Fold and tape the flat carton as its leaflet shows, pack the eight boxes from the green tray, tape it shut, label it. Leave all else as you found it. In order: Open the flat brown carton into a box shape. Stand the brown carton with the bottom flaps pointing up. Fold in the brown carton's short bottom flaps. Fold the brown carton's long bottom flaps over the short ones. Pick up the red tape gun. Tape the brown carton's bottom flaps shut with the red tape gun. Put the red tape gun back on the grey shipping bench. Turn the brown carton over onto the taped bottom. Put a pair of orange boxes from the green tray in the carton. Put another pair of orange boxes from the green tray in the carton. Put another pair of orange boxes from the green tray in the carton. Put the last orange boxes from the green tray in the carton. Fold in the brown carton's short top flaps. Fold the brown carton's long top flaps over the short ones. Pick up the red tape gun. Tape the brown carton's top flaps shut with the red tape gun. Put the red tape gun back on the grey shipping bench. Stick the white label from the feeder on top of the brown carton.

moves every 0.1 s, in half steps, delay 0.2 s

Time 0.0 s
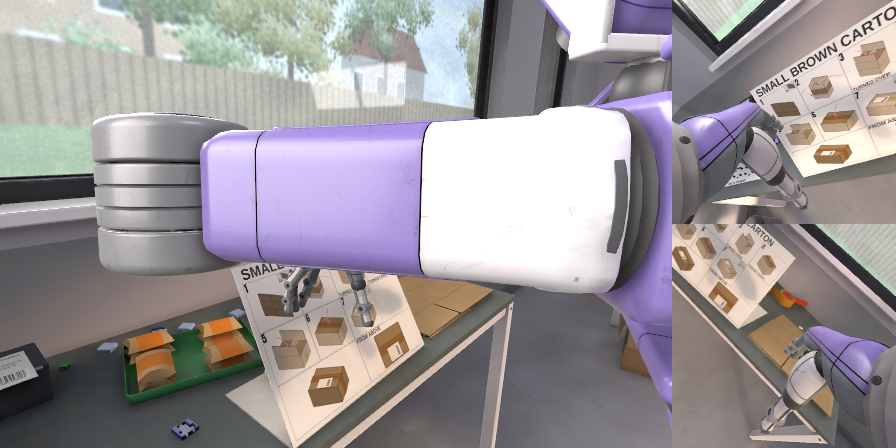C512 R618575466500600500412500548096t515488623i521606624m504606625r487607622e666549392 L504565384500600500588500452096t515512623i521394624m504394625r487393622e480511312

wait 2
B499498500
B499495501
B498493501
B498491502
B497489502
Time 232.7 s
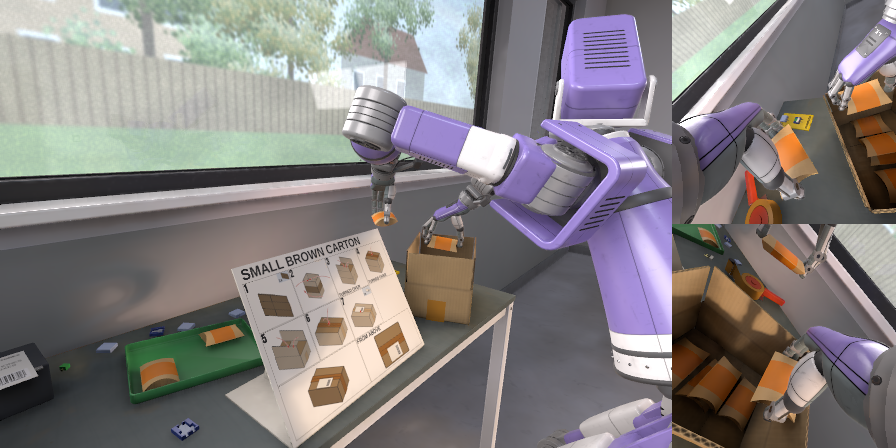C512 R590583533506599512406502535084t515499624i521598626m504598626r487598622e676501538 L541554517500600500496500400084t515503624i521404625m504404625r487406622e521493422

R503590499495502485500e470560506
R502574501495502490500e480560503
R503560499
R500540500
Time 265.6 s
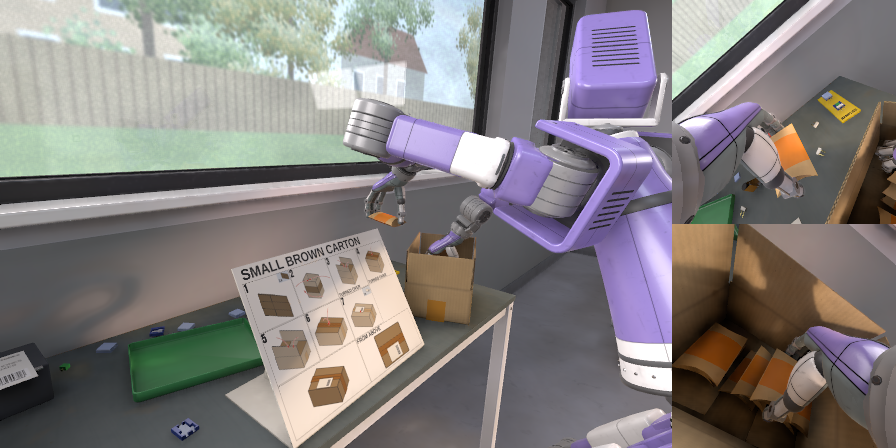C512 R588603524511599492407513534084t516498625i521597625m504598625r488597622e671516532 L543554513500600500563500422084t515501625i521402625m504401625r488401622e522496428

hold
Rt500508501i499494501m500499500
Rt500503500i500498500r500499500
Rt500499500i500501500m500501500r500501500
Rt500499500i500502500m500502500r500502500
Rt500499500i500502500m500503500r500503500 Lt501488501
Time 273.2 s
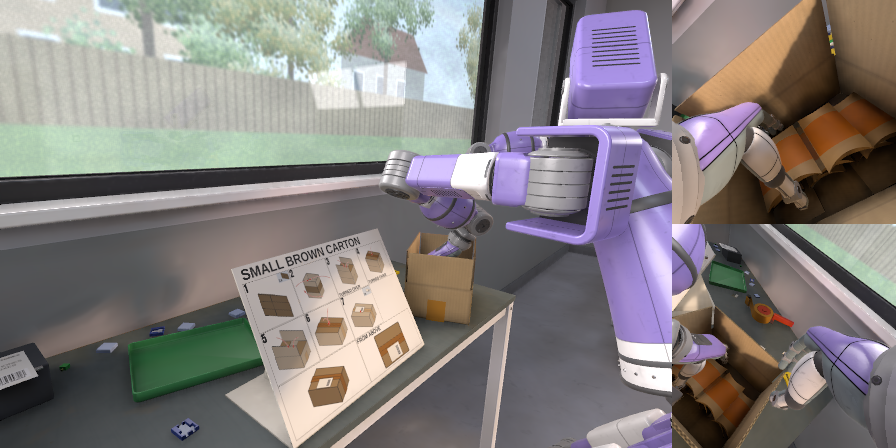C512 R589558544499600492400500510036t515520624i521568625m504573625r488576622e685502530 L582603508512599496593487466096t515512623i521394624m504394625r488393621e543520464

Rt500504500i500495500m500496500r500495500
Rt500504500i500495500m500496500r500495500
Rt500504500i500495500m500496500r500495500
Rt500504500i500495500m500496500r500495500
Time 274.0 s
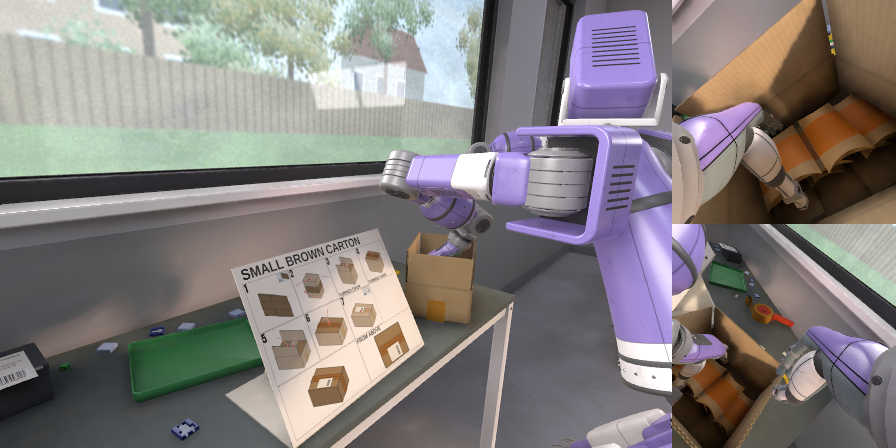C512 R589558544499600492400500510015t515529624i521556626m504563625r488563622e685502530 L582603508512599496593487466096t515512623i521394624m504394625r488393621e543520464

Rt500505500m500495500r500495500
Rt500505500m500495500r500495500
Rt500505500m500495500r500495500
Rt500505500m500495500r500495500
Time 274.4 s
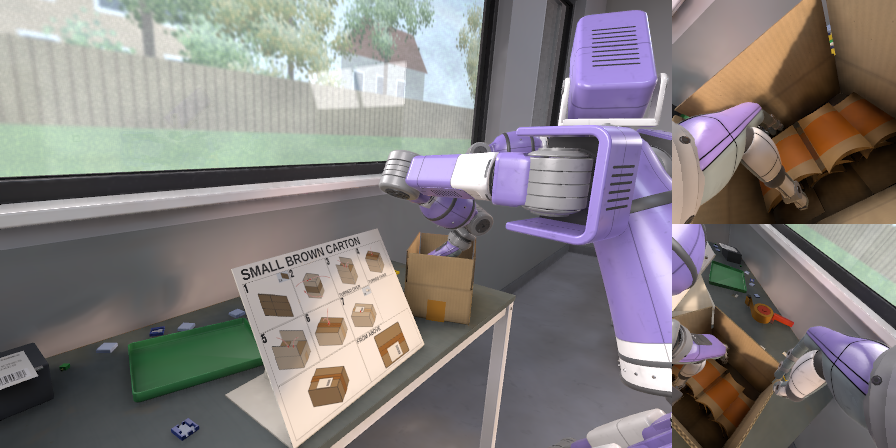C512 R589558544499600492400500510004t515535624i521551626m504557625r488557622e685502530 L582603508512599496593487466096t515512623i521394624m504394625r488393621e543520464

Rt500505500m500495500r500496500
Rt500505500
Rt500505499i500497499m500499500
Rt501509497i499494498m500498499 L500494500
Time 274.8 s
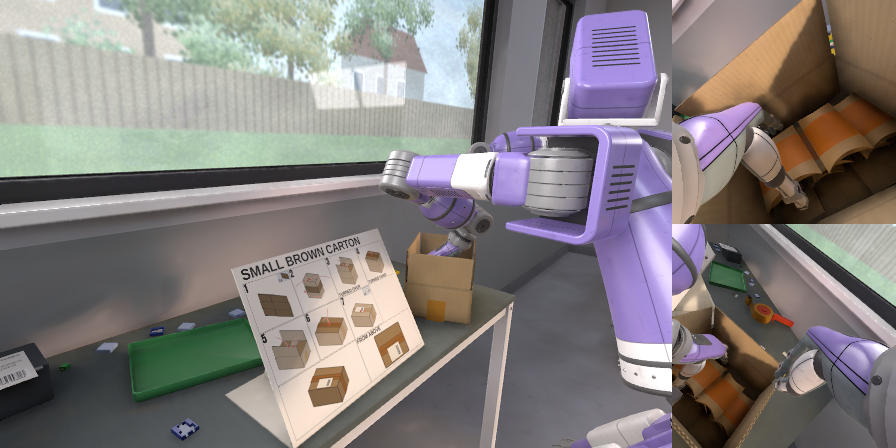C512 R589558544499600492400500510000t515540625i521551626m504551625r488552622e685502530 L582603508512599496593487466096t515512623i521394624m504394625r488393621e543520464

L500458500
Rt500503499i499497499m500499500 L497414501
L496388500e485428484
L496388500e489426483
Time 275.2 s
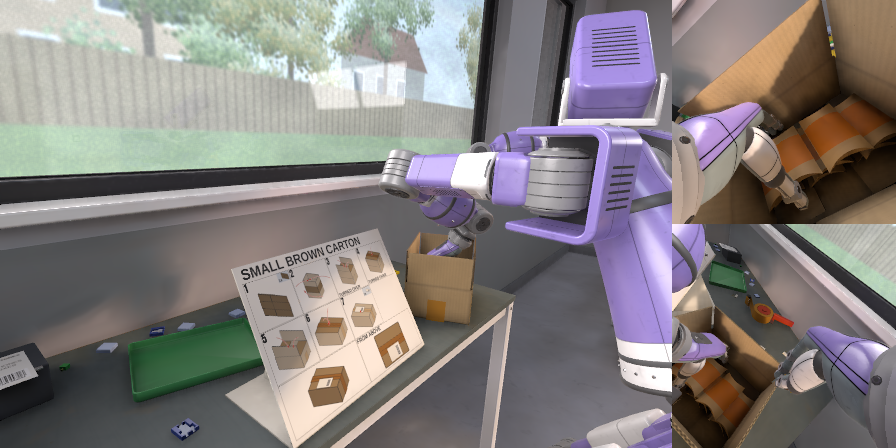C512 R589558544499600492400500510000t515542624i521551626m504550625r488551622e685502530 L582597508512599496593487466096t515512623i521394624m504394625r488393621e542516462

L497388503e492430482
R502502501i500497499 L497392501500504500500
R511498500497506501500 L497414497502518501500
R522498499492514504500 L499444491504536501500
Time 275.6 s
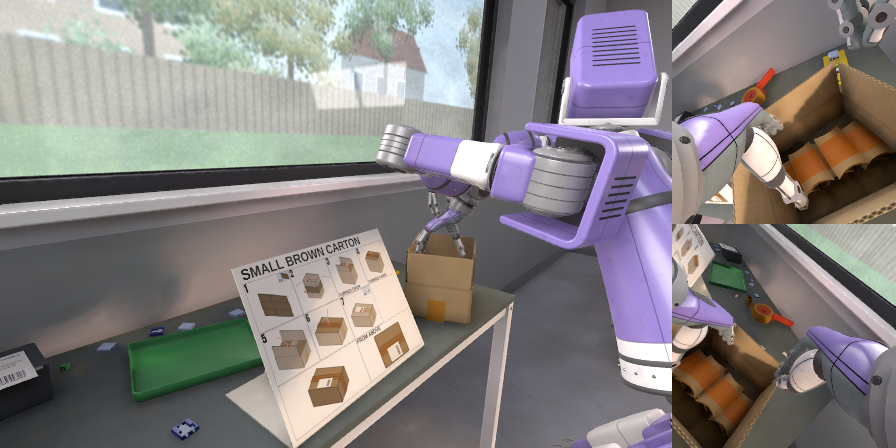C512 R589558544499600492400500510000t515541624i521551626m504550625r488551622e686502530 L581574508512599496593487465096t515512623i521394624m504394625r488393621e540501459

R530498500489522507500 L500472487506552502500
R535500502487526506500 L500484487509562503500e464490453
R538500501487526506500 L501492485509564503500e458496446
R536498501487526506500 L499494485509566503500e461498443
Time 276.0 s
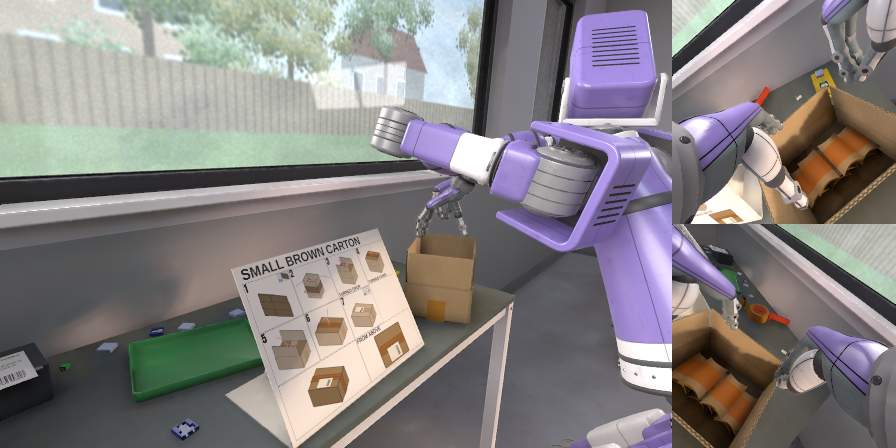C512 R594558544494599486402497521000t515541624i521551626m504550625r488551622e693503529 L581563506510599496579490440096t515512623i521394624m504394625r488393621e534497450

R538498501487526506500 L499494485510566502500
R536500501487526506500 L499494485508564501500
R538500501486528508500 L499492485508564501500
R538500501489526507500 L501492485510564502500
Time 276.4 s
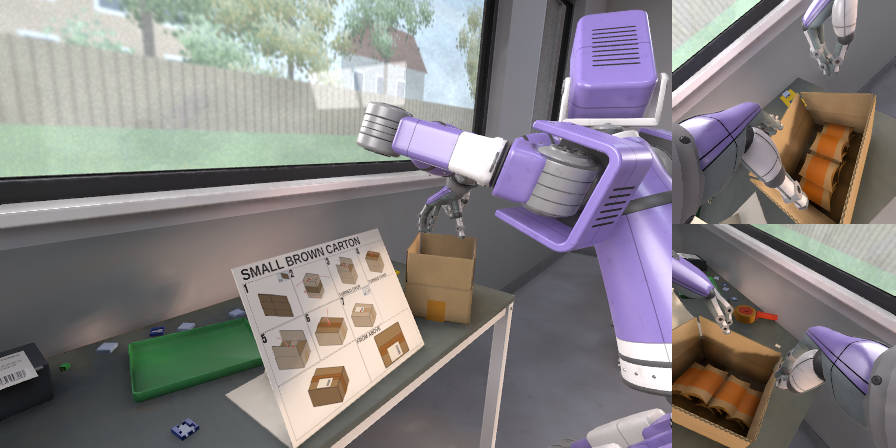C512 R602558544487597479408496540000t515541624i521551626m504550625r488551622e703503526 L581562503507600500543497410096t515512623i521394624m504394625r488393621e525498438

R539500499489526507500 L501494485509564503500e472510436
R537500499487526506500 L499494485509566503500e480504439
R538500501487526506500 L499492485510566502500e483506442
R538500501487526506500 L497494484510564502500e488504451
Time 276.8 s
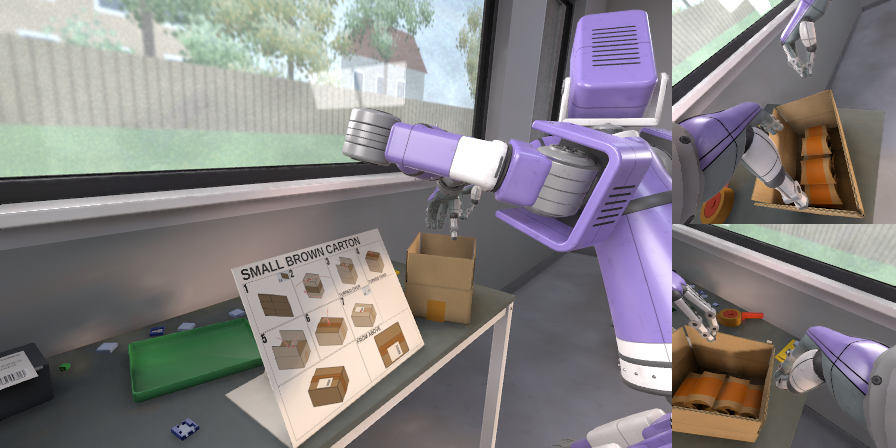C512 R609557544477594474418496558000t515541624i521551626m504550625r488551622e713505521 L581560500505600504496504400096t515512623i521394624m504394625r488393621e520500424

R539498499486526508500 L499492485509564503500e492500463
R539500499487526506500 L499492485509566503500e495510475
R539500499487526506500 L499492487509566503500e494518483
R537502499487526506500 L499494487510566502500e495524492
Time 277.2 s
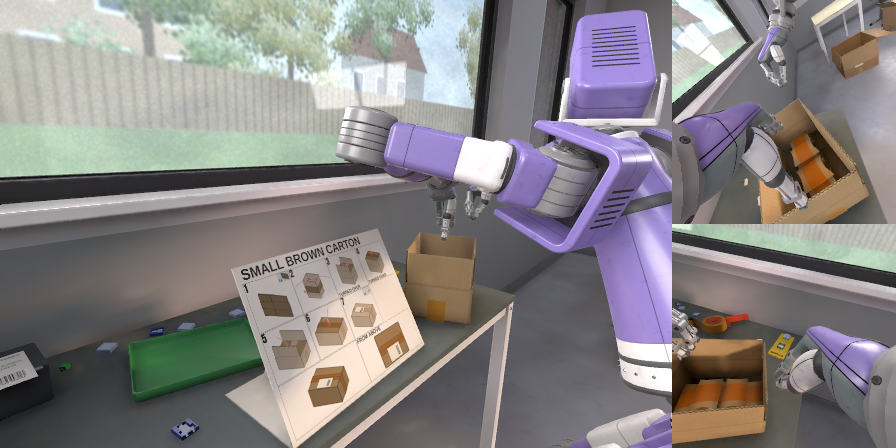C512 R617557544467590471431498572000t515541624i521551626m504550625r488551622e722508516 L581559497506599508452510413096t515512623i521394624m504394625r488393621e518501416

R532500499489522507500 L499494487508558501500
R525500501492516505500 L500494489506546502500
R515500501495510502500 L500498494504526501500
L501500498502512501500
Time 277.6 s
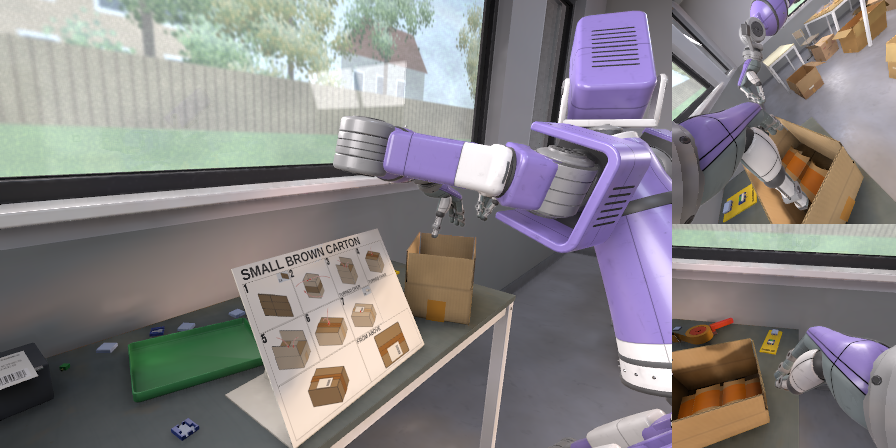C512 R624557544458585470444502583000t515541624i521551626m504550625r488551622e729511511 L581557494509599511420514442096t515512623i521394624m504394625r488393621e517506415

hold
hold
hold
hold
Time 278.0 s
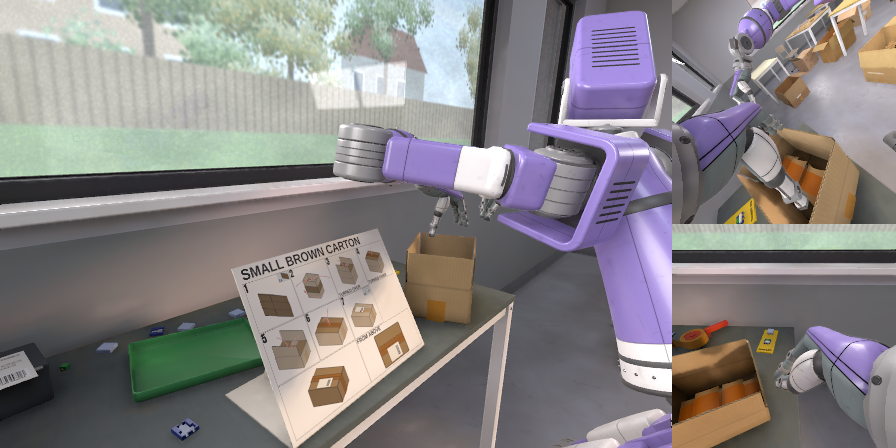C512 R625557544456585470447503585000t515541624i521551626m504550625r488551622e729512510 L581557494509599512415514450096t515512623i521394624m504394625r488393621e517507415

B500498503
B500494508
B500490515
R502500501 B500485521
B501480527
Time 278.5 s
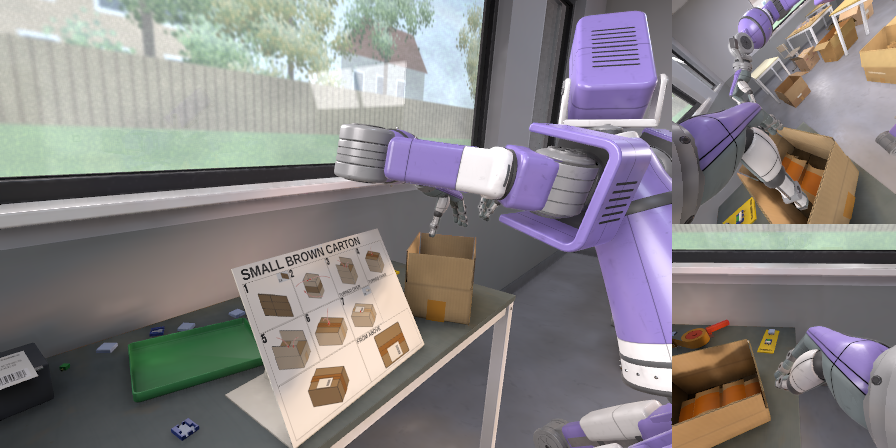C512 R624557544457585469445503584000t515541624i521551626m504550625r488551622e729512513 L581557494509599512416514448096t515512623i521394624m504394625r488393621e518507414

B501476533
B501473538
B501470543
B501467546
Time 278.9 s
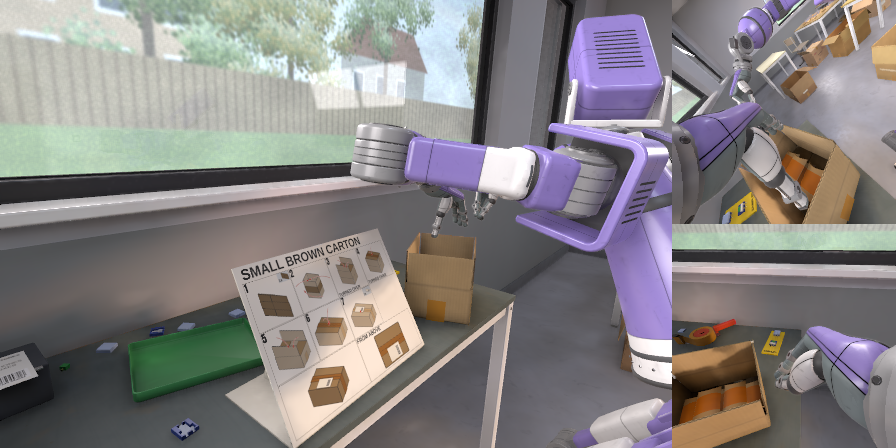C512 R620557547460585465438503578000t515541624i521551626m504550625r488551622e727512526 L582557493508599513421514440096t515512623i521394624m504394625r488393621e527507408

B501465549
B502463553
B502462554
B502462554
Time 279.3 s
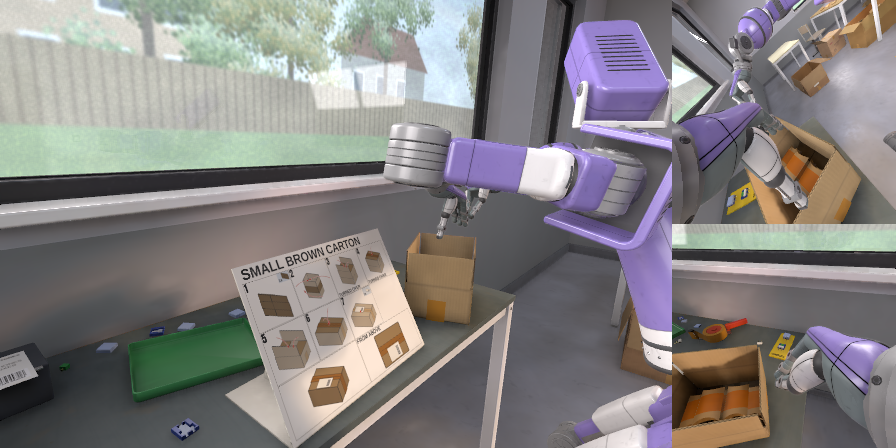C512 R613557551465585460427503568000t515541624i521551626m504550625r488551622e722512545 L583557491506599514431514429096t515512623i521394624m504394625r488393621e541507399

B502461555
B502461555
B502463552
B501464551
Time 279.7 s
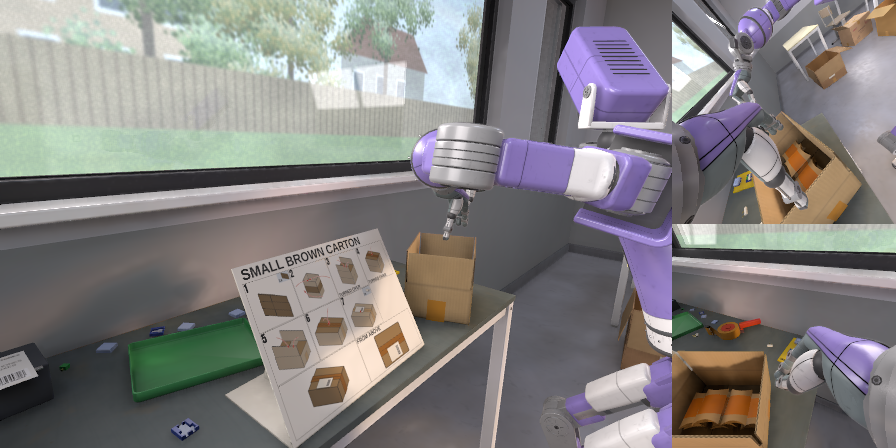C512 R605557554472585455417503556000t515541624i521551626m504550625r488551622e713512566 L584557491504599515443514419096t515512623i521394624m504394625r488393621e557507393

B501466548
B501469544
B501472540
B501475535
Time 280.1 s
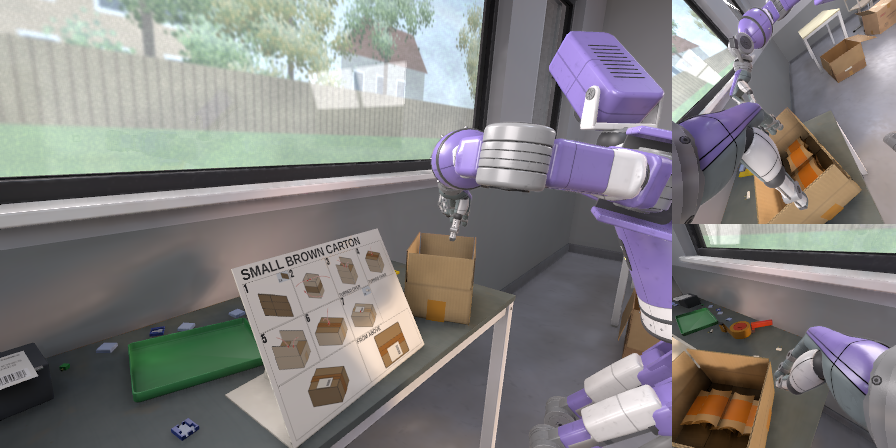C512 R597557555479585451410503544000t515541624i521551626m504550625r488551622e703512582 L586557490502599515455514412096t515512623i521394624m504394625r488393621e573507389

B501479529
B500483523
B500488517
B500493511
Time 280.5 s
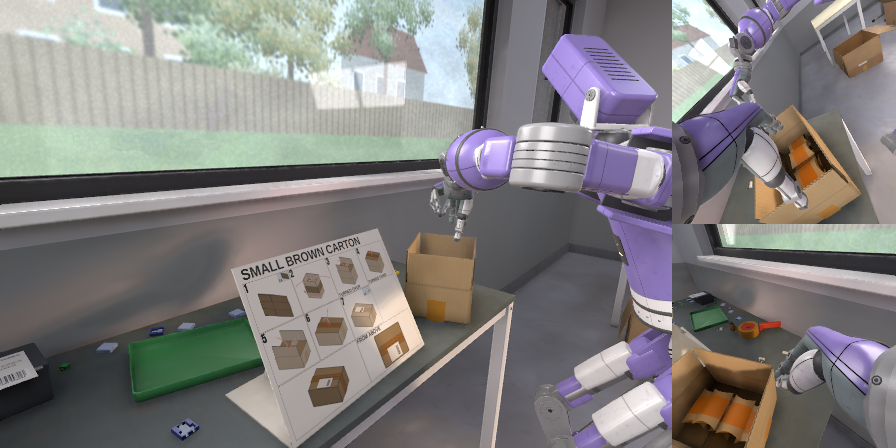C512 R592557556484585449407503535000t515541624i521551626m504550625r488551622e695512592 L587557490500599515463514408096t515512623i521394624m504394625r488393621e583507388

hold
hold
hold
hold
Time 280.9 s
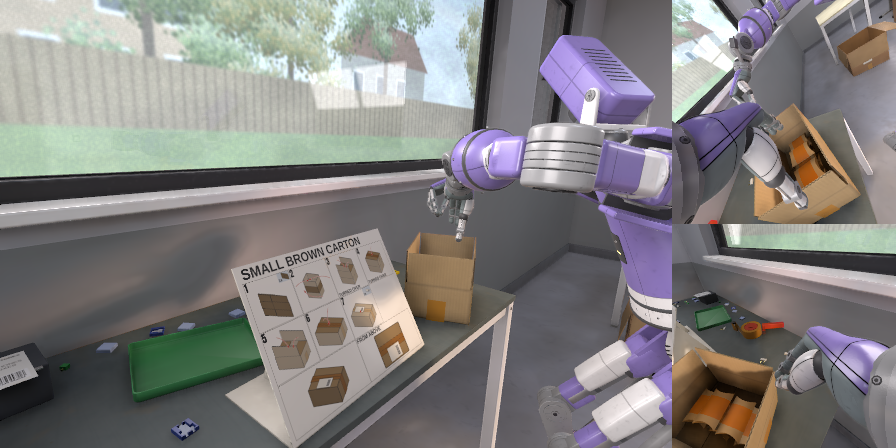C512 R591557555484585449406503534000t515541624i521551626m504550625r488551622e693512594 L587557489500599515464514408096t515512623i521394624m504394625r488393621e585507388

hold
hold
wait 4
R503524503 L502512501
R505550508500498500500 L506524502
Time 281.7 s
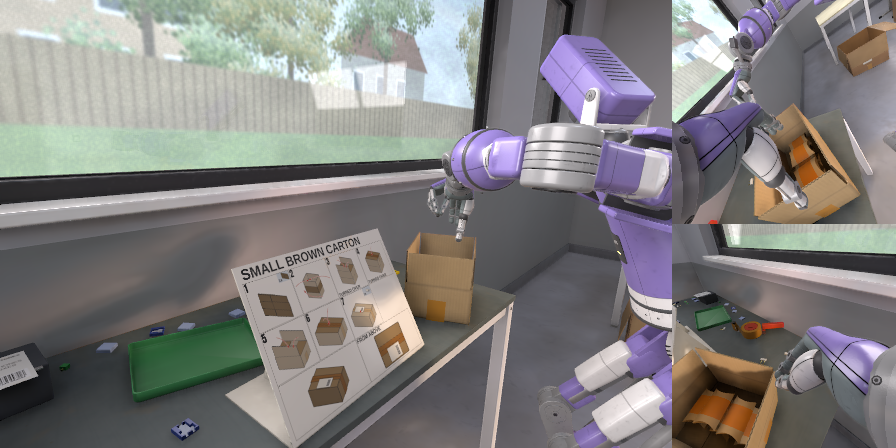C512 R591557555484585449406503534000t515541624i521551626m504550625r488551622e693512594 L587557489500599515464514408096t515512623i521394624m504394625r488393621e585507388

R505568508 L505540504
R504572506 L505552504
R503570499 L502562501
R500560496 L500562500e495520509
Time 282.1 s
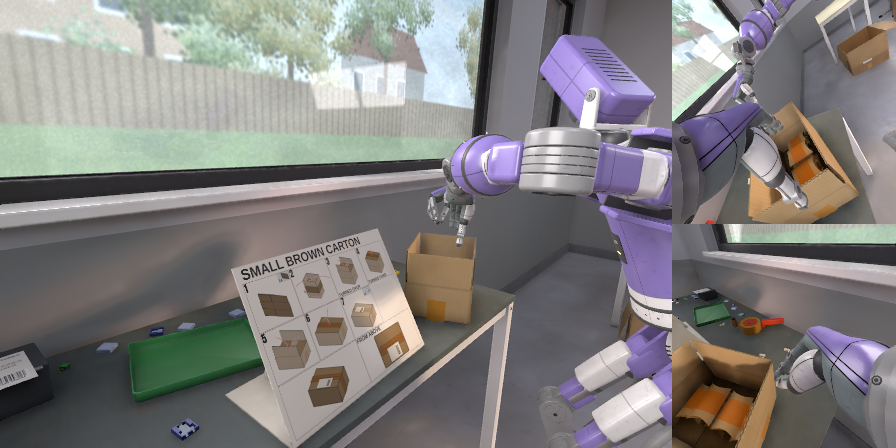C512 R592568557485585449406503533000t515541624i521551626m504550625r488551622e693514594 L588563490500599515464514408096t515512623i521394624m504394625r488393621e584510388

R498548495 L500554500
R499540497 L500544500
R500522500 L500524500
L500508500500498500500
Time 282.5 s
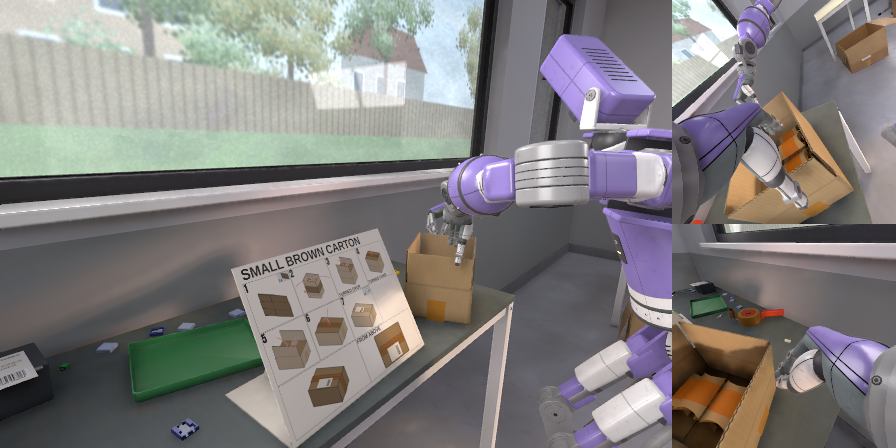C512 R591580556485585449406503533000t515541624i521551626m504550625r488551622e690516594 L588575490500599515464514408096t515512623i521394624m504394625r488393621e583515390

hold
hold
hold
hold
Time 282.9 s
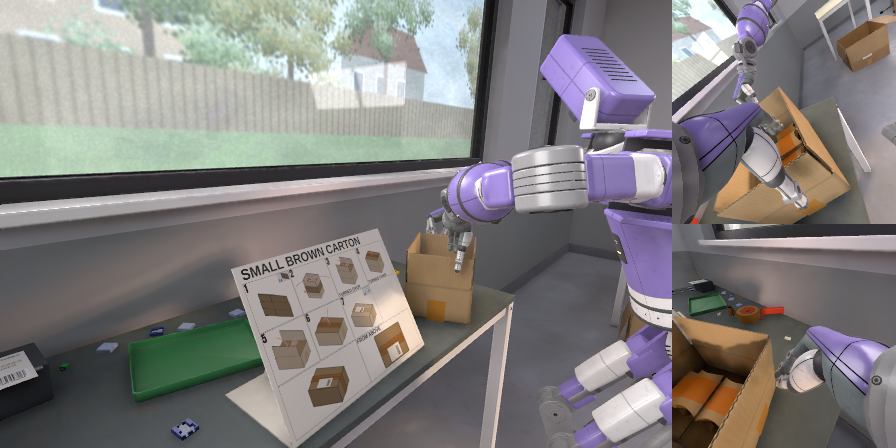C512 R592581556485585449406503533000t515541624i521551626m504550625r488551622e690516594 L588577490500599515465514407096t515512623i521394624m504394625r488393621e583515390

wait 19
Rt500503499
hold
hold
hold
hold
Rt501504499
R499500497
R495496485 L507496515
R488492468t501503499 L515490535
R483494455503500499500e463490501 L517490545506502500500
R480502450505500498500e453492500 L516496544513502499500e488504526
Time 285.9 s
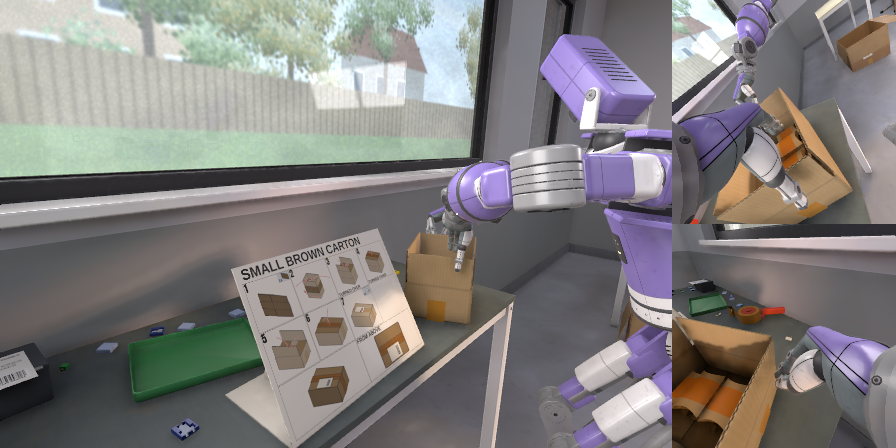C512 R590580553485585449406503533000t515541625i521551626m504550625r488551622e688516594 L589576493500599515465514407096t515512623i521394624m504394625r488393621e582514393

R483510449510500497500 L516504538516500497500
R483520449510500497500 L516510538518500498500
R485528449508500495500 L517520536515502499500t498494502
R481530453508498495500 L513526533511502500500t498492503
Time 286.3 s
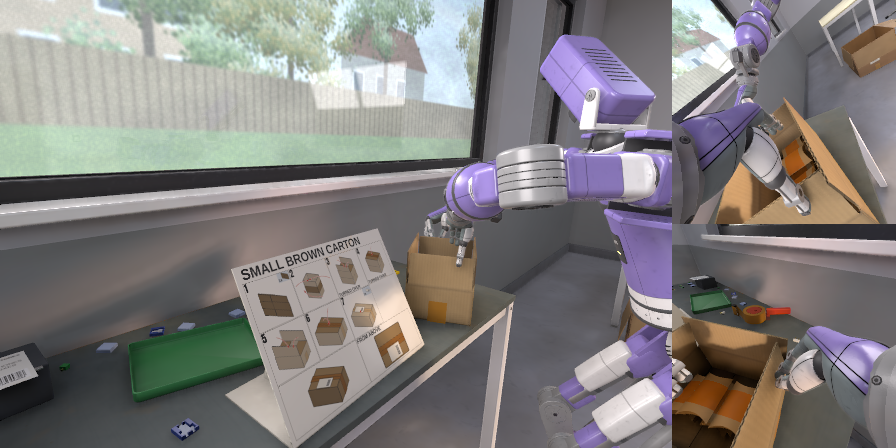C512 R587582543486588454406503533000t515541624i521551626m504550625r488551622e678516594 L593576502501597524465523409096t516518621i521394624m504394625r488393621e580516398

R480528450508498495500 L510532529503500503500t499491503
R481524448507498492500t500503499 L509536527498500506500t498490503
R484522456507498492500 L508536524493500508500t498489503
R488520470507498494500t502513495i499491496m500497498e452502484 L508538520488498508500t498489503e488492549
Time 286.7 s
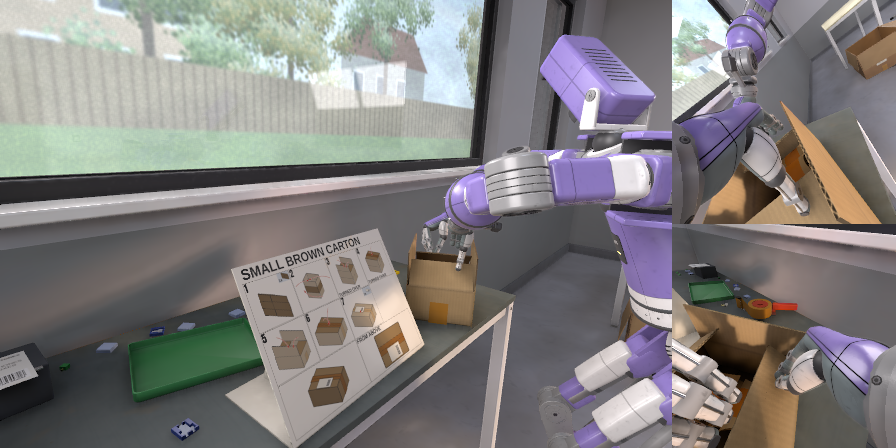C512 R583587533490591459406505533000t514541624i521551626m504550625r488551622e665518592 L595582508499596527464525410096t516516622i521394624m504394625r488393621e578518404

R492520480t504529486i498483492m500494497e468504488 L506540517484498509500
R497522490503498497500t506539476i498476487m501491494e481506493 L503542514482498508500t499490503
R501522496t507537477r499502501e491508497 L502542511480498508500
R501520498503500499500t506533479i496478488 L502542511480498508500t500492502
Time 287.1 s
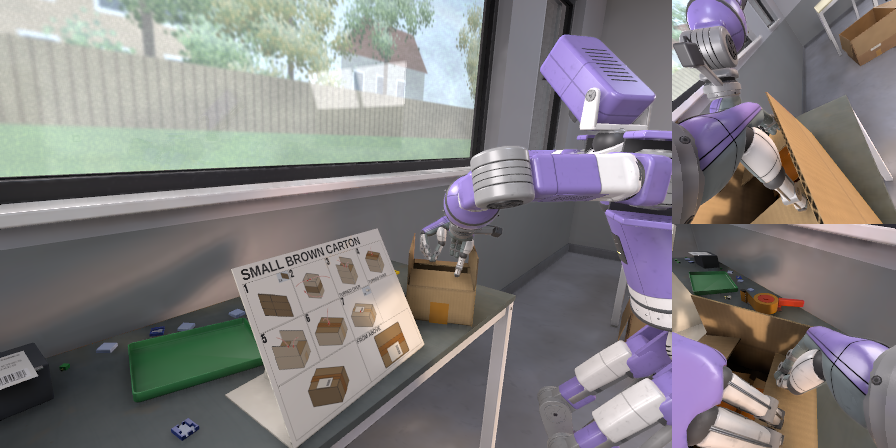C512 R581590529493593463405506532000t514546622i523550625m504549624r488548620e658518589 L596590511493599515464512407096t514512623i521394624m504394625r488393621e575517414

R507482509t506532480i497477487 L501534509487498506500t501493502
R514434525 L501522503
R513402528500496500500t505527484i498480490m498492496 L501516498t502497501
R508402524502490501500t503519489i498485493m498495497e543444510 L501516498e500506500
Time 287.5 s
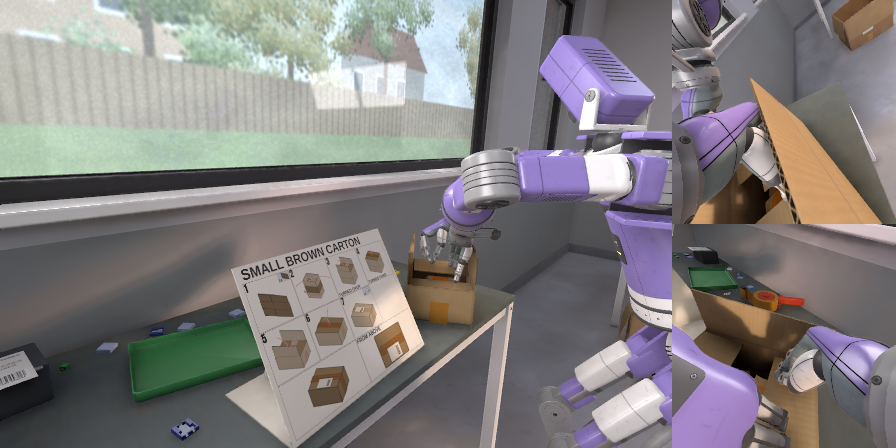C512 R582586531493593464406506532000t515548622i522551625m506550624r487551621e661516590 L596596512489599506465502406096t513508624i521394624m504393625r488393621e575519421

R493418512503470503500t502511494i500490496m498497499 L499516497t503499500m501501501e500506500
R477438500506448507500t502502498i502495499m500500501 L499514497e500508500
R463456491510436508500t501496500i503499500m500502501 L499512497t503500500
R455460488511432510500m500502501 L499510497t504500500
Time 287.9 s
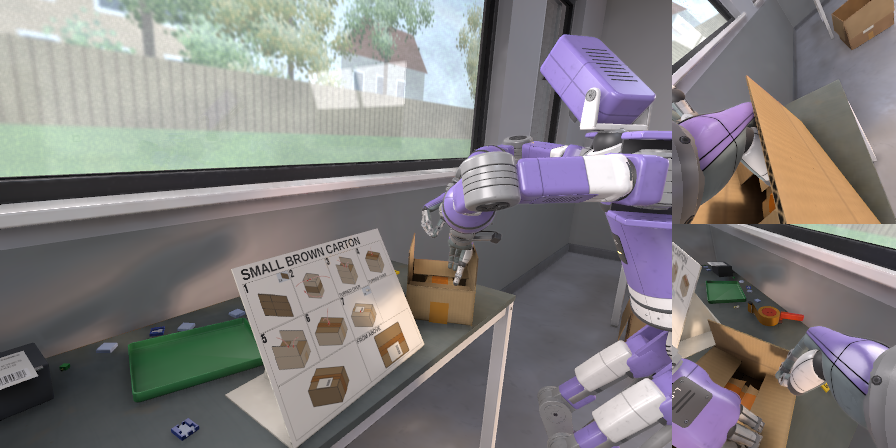C512 R582569534499594466401503512000t514547621i523551626m503550625r487551622e666506591 L596597512489599506465502406096t514509624i521394624m503392625r488393621e575520421

R445472488510430512500t500497500 Lm501502501
R433484490508430512500 Lm501503501
R424492491508428512500
R426496492508430512500m500499500 Lt504499500
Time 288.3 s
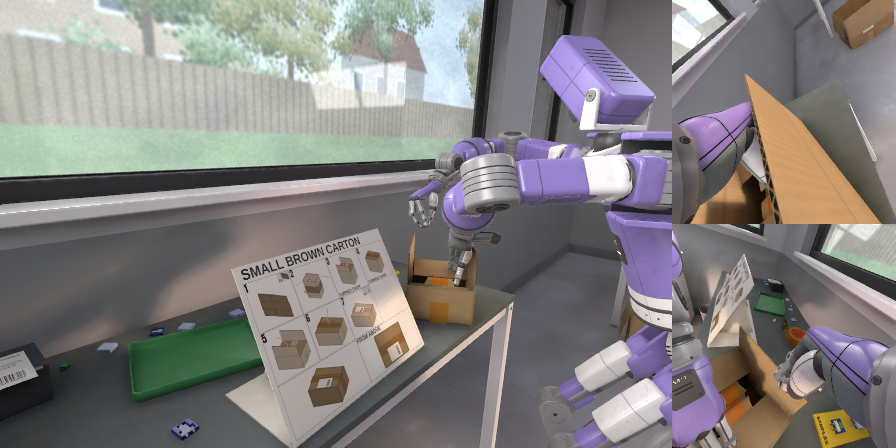C512 R570562532506596474407496463000t512541622i522548625m503552626r487551622e655506587 L596598512489599507465502406096t515510623i521394624m504392625r488393621e575520421

R440518489507444511500m501499500 L501508496m501503501
R457546488505462508500
R476566491505480504500m501499499e465534474 Lm501503501
R489566494t501502500e484528486 Lm501503501
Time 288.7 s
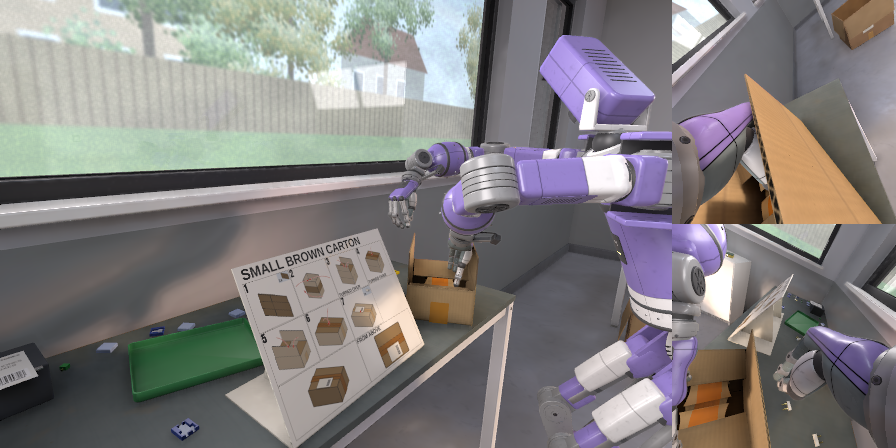C512 R558566530509598482430493429000t512541622i522548625m504551626r487551622e639515579 L596598512489599507465502406096t516510623i521394624m504393625r488393621e575520421

R498546495e495518496 Lt502499500
R499520497499500502500e500508500
Ri500502501 Lm500502500
R499496502
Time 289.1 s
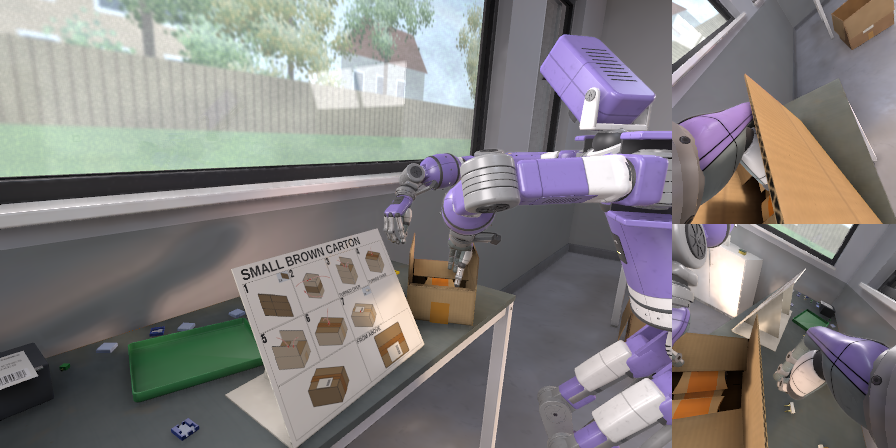C512 R556576529509598483432494427000t512541622i522548625m504551625r487551622e636520577 L596598512489599506465502406096t516509623i521394624m504394626r488393621e575521421

Lm500501500
Rm500498499 Lt501499500
L499506497
Rt501502500i500499500
Lt501498501m499500500
Lt500502501
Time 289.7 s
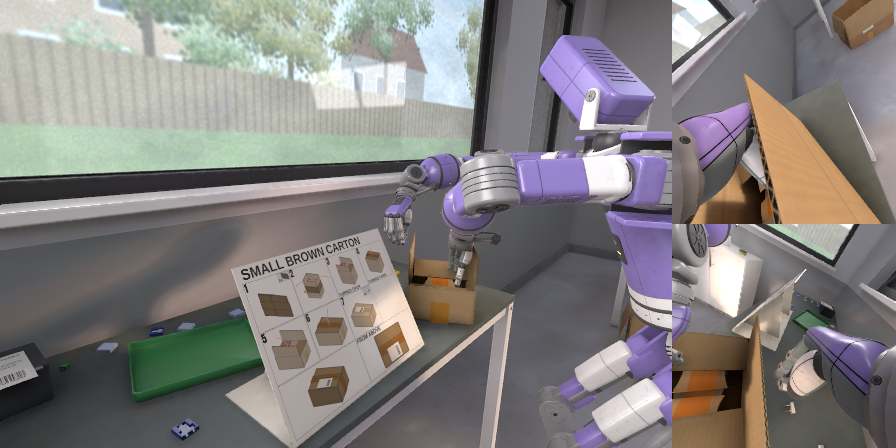C512 R556575529508598483432493427000t513542622i522551626m504551625r487551622e637519577 L596598512489599506465502406096t516509623i521394624m504395625r488393621e575520421

R503500492500498500500 L499508497t499502500i500502500
R511496476500490500500 L499510497t499498500i500504501m500501500
R519496466500484500500i499499500 L497510497t499493502i500505501m500502500
R523502466500484500500 L497510497t499495502i500502501m500501501
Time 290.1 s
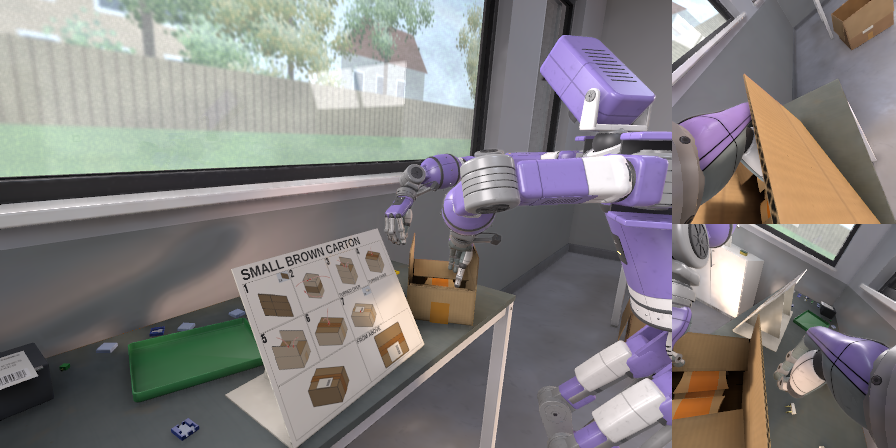C512 R557575527509598483434493425000t513542623i522550625m504551625r487551622e636519577 L597598512489599507465502406096t516509623i521397625m504395625r488393621e575521422

R529510474499486502500 L497512497t499498501i500499500m500501501
R534518483500488504500t501502499 Lt500501500m500500501
R538524489500490504500 Lt500502499i500498499
R538530490499490504500 Lt500503499
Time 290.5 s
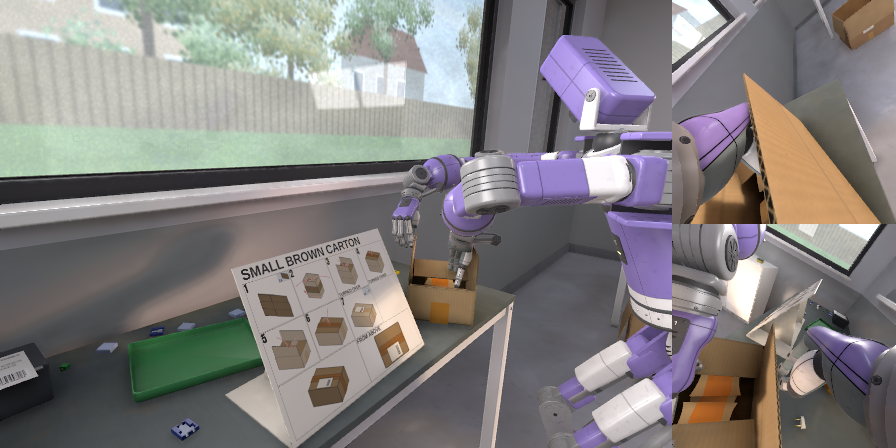C512 R563576521508598485443492418000t513542623i521550625m504551625r487551622e638520578 L597598512489599507465503406095t515507625i521398625m504395625r488393621e575521421

R540536489498488506500 L497510497i500498499
R540538491500486506500t501502500e519516511 Lm499500500
R538542490500486504500e516516508 Lt499502499
R533544493499488504500t501503500e514520507 Lt499502499m499499500
